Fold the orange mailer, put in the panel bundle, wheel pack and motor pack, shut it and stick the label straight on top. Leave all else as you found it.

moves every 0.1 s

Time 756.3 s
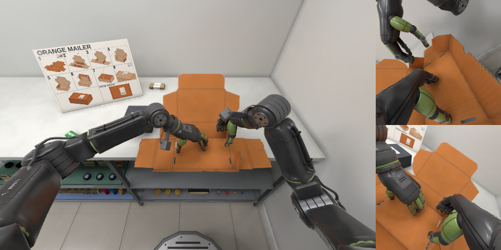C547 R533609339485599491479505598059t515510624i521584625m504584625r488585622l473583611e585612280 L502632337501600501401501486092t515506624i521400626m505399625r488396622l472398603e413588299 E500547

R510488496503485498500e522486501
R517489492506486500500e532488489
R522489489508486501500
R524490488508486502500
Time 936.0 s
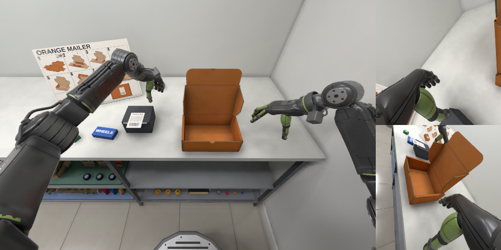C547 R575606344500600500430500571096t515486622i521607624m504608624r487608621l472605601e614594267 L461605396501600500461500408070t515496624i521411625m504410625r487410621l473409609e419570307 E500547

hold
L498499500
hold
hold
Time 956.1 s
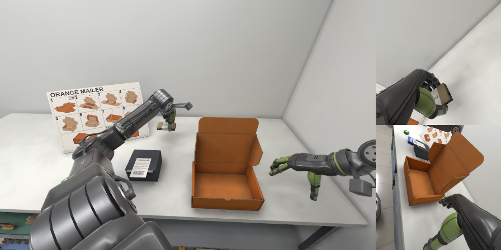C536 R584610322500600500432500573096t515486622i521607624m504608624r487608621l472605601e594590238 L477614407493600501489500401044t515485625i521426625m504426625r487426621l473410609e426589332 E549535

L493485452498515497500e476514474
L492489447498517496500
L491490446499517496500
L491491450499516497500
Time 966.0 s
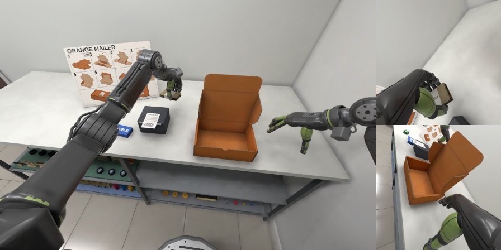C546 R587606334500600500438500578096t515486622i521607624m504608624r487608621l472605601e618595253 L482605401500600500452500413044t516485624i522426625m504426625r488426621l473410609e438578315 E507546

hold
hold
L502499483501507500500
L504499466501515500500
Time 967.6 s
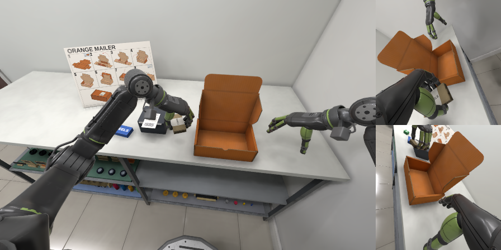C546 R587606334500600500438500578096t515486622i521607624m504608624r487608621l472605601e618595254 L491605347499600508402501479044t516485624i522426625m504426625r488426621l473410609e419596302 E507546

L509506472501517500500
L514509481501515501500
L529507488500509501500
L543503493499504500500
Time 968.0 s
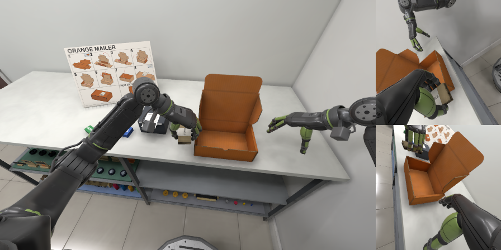C546 R587606334500600500438500578096t515486622i521607624m504608624r487608621l472605601e618595254 L499608338500600509400500500044t516485624i522426625m504426625r488426621l473410609e423599302 E507546

L550500495
L551500496
L551500499
L551500503
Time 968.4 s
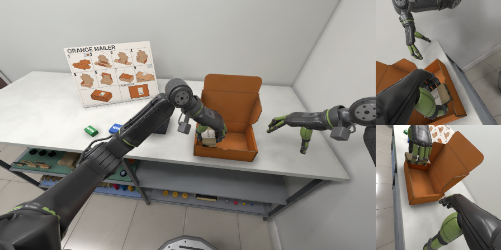C546 R587606334500600500438500578096t515486622i521607624m504608624r487608621l472605601e618595254 L518609337500600508400499501044t516485624i522426625m504426625r488426621l473410609e440597307 E507546

L551500506
L549502506501500499500
L536513505
L521526505
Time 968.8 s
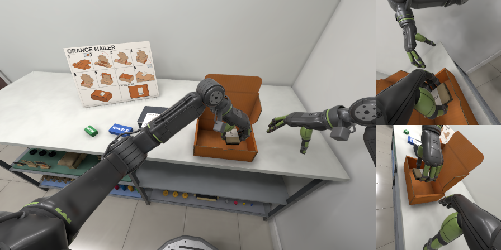C546 R587606334500600500438500578096t515486622i521607624m504608624r487608621l472605601e617595254 L542612340500600508400500502044t516485624i522426625m504426625r488426621l473410609e457593309 E507546

L509537506
L502541505
L499533503
L498520501
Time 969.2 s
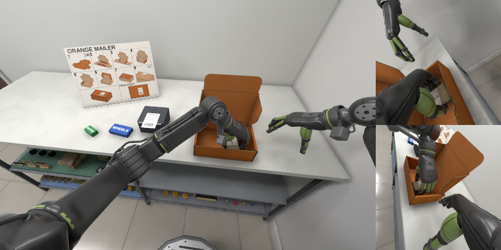C546 R586606334500600500438500578096t515486622i521607624m504608624r487608621l472605601e617595254 L545628342500600508400500501044t516485624i522426625m504426625r488426621l473410609e458599305 E507546

L499509500
L499502499
hold
hold
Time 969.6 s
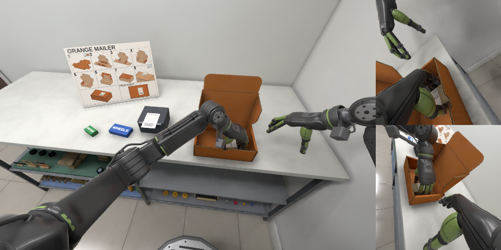C546 R587606334500600500438500578096t515486622i521607624m504608624r487608621l472605601e617595254 L544631342500600508400500501044t516485624i522426625m504426625r488426621l473410609e458600304 E507546

hold
hold
L498498499
L496498500
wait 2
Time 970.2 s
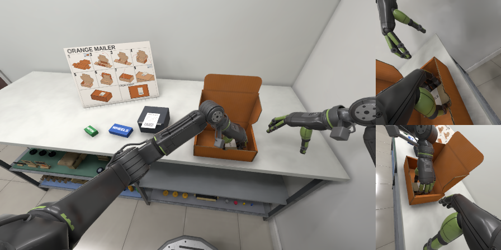C546 R587606334500600500438500578096t515486622i521607624m504608624r487608621l472605601e617595254 L544631343500600509400500501044t516485624i522426625m504426625r488426621l473410609e457600304 E507546

hold
Lt499495500i499502500m500501500r500501500
Lt501500500i500501500m500501500r500501500
Lt500502500i500498500m500498500r500498500l500498499
Lt500504500i501496500m500495500r500495500l500496498
Lt499509500i500488500m500487500r500488500l500492497
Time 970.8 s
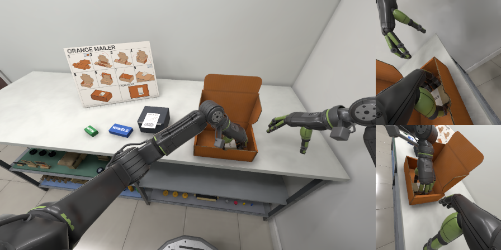C546 R587606334500600500438500578096t515486622i521607624m504608624r487608621l472605601e617595254 L544631343500600508400500501049t516488625i522424625m504424625r487424621l473410609e457600304 E507546

Lt499507500m500489500r500488500l499493497
Lt500503500l499498499
Ll500503501
L496488498l500504501
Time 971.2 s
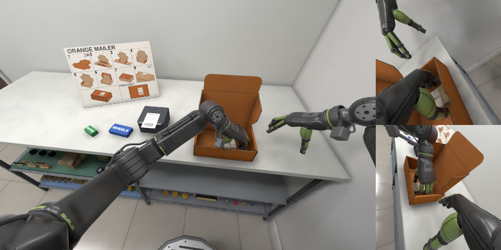C546 R587606334500600500438500578096t515486622i521607624m504608624r487608621l472605601e617595254 L544630342500600508400500501066t515494625i521414625m504413625r487412621l473410609e457600304 E507546

L491469497
L484456497l499499500
L478455496
L469465493
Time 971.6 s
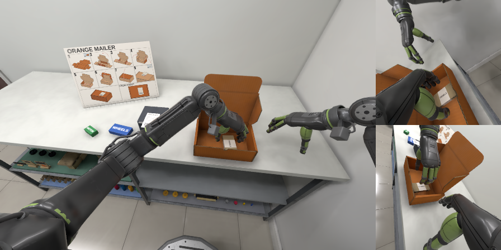C546 R586606334500600500438500578096t515486622i521607624m504608624r487608621l472605601e617595254 L536613341501600509400501501066t516494625i521414625m504413625r487412621l473411609e453596308 E507546

L459479491
L452490491
L449495491
L448497494
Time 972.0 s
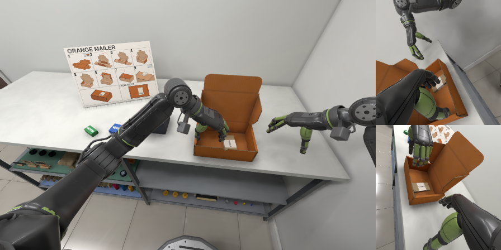C546 R587606334500600500438500578096t515486622i521607624m504608624r487608621l472605601e618595254 L518609337501600509400501501066t516494625i521414625m504413625r487412621l473411609e437598306 E507546

L448499499
L450500503500499501500
L451500506500497501500
L455500508499494500500
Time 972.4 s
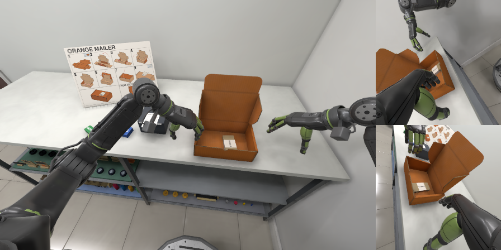C546 R587606334500600500438500578096t515486622i521607624m504608624r487608621l472605601e618595254 L494608339500600509400500498066t516494625i521414625m504413625r487412621l473411609e420598301 E507546

L461500510499489500500
L466500511500486500500
L468499512500484500500
L469499512500483500500
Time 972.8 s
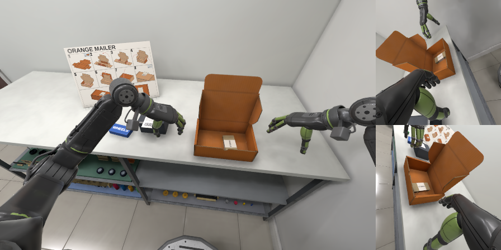C546 R587606334500600500438500578096t515486622i521607624m504608624r487608621l472605601e618595254 L481609343499600508402500480066t516494625i521414625m504413625r487412621l473411609e409598296 E507546

L468499513500482500500
L469499512500483500500
L469499512500483500500
L469499512500483501500
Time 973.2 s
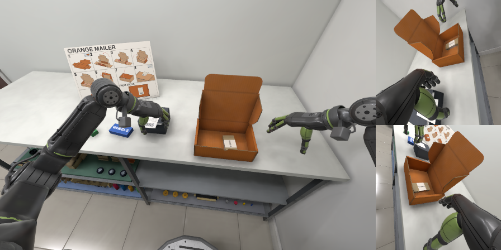C546 R587606334500600500438500578096t515486622i521607624m504608624r487608621l472605601e618595254 L466608350496600507413500451066t516494625i521414625m504413625r487412621l473411609e401597290 E507546

L469499512500483501500
L469500512500483500500
L469499512500483500500
L469499512500483500500
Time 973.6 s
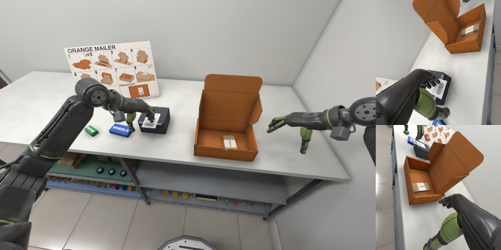C546 R587606334500600500438500578096t515486622i521607624m504608624r487608621l472605601e618595254 L452608355494600506428500430066t516494625i521414625m504413625r487412621l473411609e395595286 E507546

L469499512500483500500
L469499512501483500500
L470500512501483500500
L470504512500483500500
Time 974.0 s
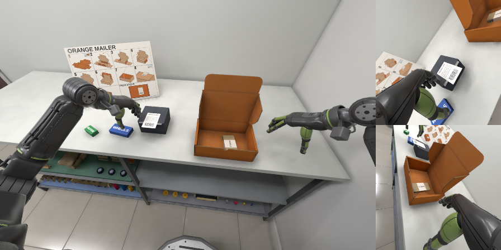C546 R587606335500600500438500578096t515486622i521607624m504608624r487608621l472605601e618595254 L440609360493600505446500416066t516494625i521414625m504413625r487412621l473411609e392594283 E507546

L470508512500483501500
L471517511500484501500
L474529510500486500500
L481528507500489500500
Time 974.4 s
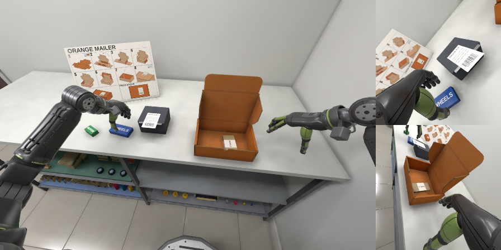C546 R587606335500600500438500578096t515486622i521607624m504608624r487608621l472605601e618595254 L426619366492600502470499405066t516494625i521414625m504413625r487412621l473411609e390595279 E507546

L491513502
hold
hold
L501499499
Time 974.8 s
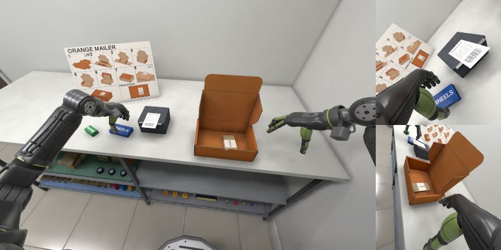C546 R587606335500600500438500578096t515486622i521607624m504608624r487608621l472605601e618595254 L425620366492600502472500404066t516494625i521414625m504413625r487412621l473411609e390596278 E507546

hold
hold
L501499499
L502499499
hold
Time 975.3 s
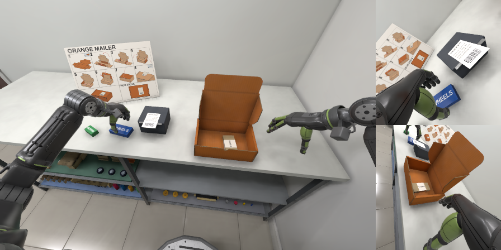C546 R587606335500600500438500578096t515486622i521607624m504608624r487608621l472605601e618595254 L426621366492600502472500404066t516494625i521414625m504413625r487412621l473411609e390596278 E507546

hold
hold
L503507500t499501499i500498500m500499500r500499500l500499500
L506514501
L505517500t500501500
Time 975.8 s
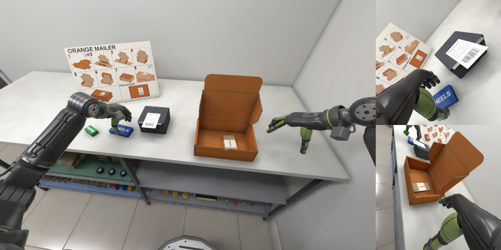C546 R587606335500600500438500578096t515486622i521607624m504608624r487608621l472605601e618595254 L427624367492600502472500404067t515494624i521412625m504412625r487412621l473411609e391598278 E507546

L502515499
L501508499
L500502499
hold
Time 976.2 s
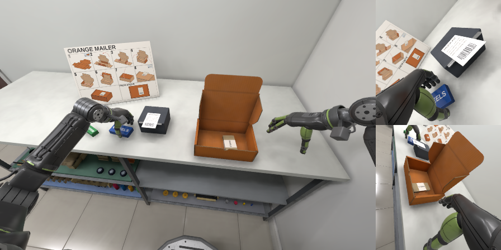C546 R587606335500600500438500578096t515486622i521607624m504608624r487608621l472605601e618595254 L428628367492600502472500404068t515495624i521412625m504412625r487412621l473411609e392599277 E507546

hold
hold
hold
L499498499
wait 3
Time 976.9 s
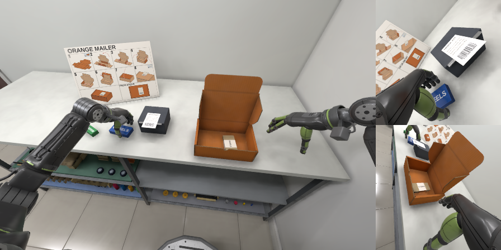C546 R587606335500600500438500578096t515486622i521607624m504608624r487608621l472605601e618595254 L428628367492600502472500404068t515495624i521412625m504412625r487412621l473411609e392599277 E507546

L498505499t500495500i500506500m500505500r500505500l500503500
L496510499l500503500
L496508499t500495500i500506500m500505500r500505500l500502500
L498504499t500495500i500506500m500505500r500505500l499499499
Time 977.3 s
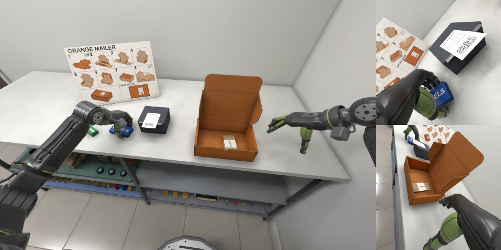C546 R587606335500600500438500578096t515486622i521607624m504608624r487608621l472605601e618595254 L426631367492600502472500404058t515490624i521418625m504417625r487416621l474417611e392600276 E507546

L500501499m500505500r500505500l499497498
Lt500496500i500505500m500505500r500505500l499493498
Lt500496500i500505500m500505500r500505500l499492498
Lt500496500m500505500r500505500l499493498
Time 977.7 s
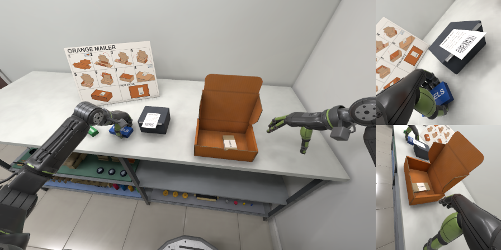C546 R587606335500600500438500578096t515486622i521607624m504608624r487608621l472605601e618595254 L426632367492600502472500404047t515486625i521424625m504424625r488423621l473413610e392600276 E507546

L500496499t500501500i500499500m500505500r500505500
L500482499t500496500i500501500m500499500r500500501
L500466499t499493499i500502500m500499500r500499500
L503454498500501500500r500501500
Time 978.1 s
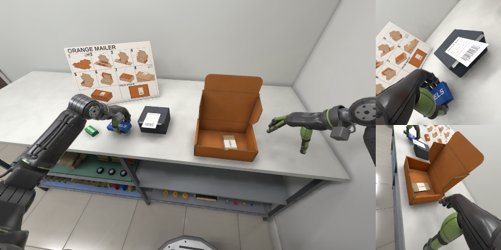C546 R587606334500600500438500578096t515486622i521607624m504608624r487608621l472605601e618595254 L427622366492600502472500404046t515485624i521424625m504423626r487424622l473412609e391598278 E507546

L508451496500504500500i499503500m500502500r500501499
L514462493500508500500
L521476490500512500500t500495500
L527488488500515500500m500502499
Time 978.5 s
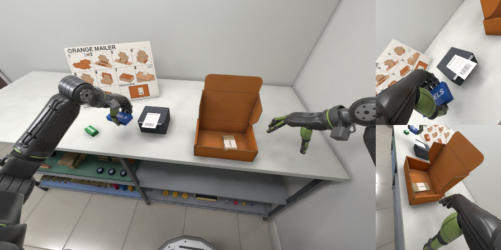C546 R587606335500600500438500578096t515486622i521607624m504608624r487608621l472605601e618595254 L434608363492600504459500409046t515485624i521424626m504424626r487424621l473412609e391593283 E507546

L530495487500517500500
L531499486500518500500
L531499485500518500500
L531499485500518500500e511507506
